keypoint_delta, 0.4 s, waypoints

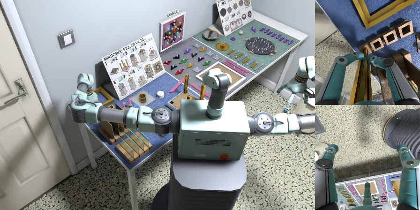R 701 1074 1040, 0 100 0, -100 0 5, 142, tips 0 -82 147, 71 41 147, -71 41 147. L -379 1266 1139, 0 100 0, 73 0 68, 15, tips 0 7 147, 16 -9 146, -18 -10 146. Base. Camera 1329, 0 73 68, 100 -1 0

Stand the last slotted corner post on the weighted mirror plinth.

R500500500499500500499499500t500500500m500500500 L499484500490500489512500509t500486491i479511488m520511489 B500500500
